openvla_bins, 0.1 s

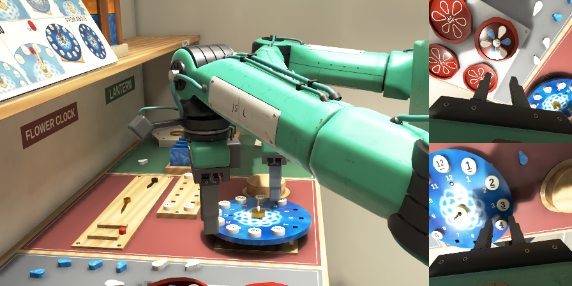R 123 96 1038, 3 96 27, 16 -27 95, 30. L -7 107 736, 3 96 26, -11 -26 96, 36. Base. Camera 435, -3 -96 -26

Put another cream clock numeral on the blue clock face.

111 127 132 128 128 128 70 128 128 128 128 128 128 84 128 128 128
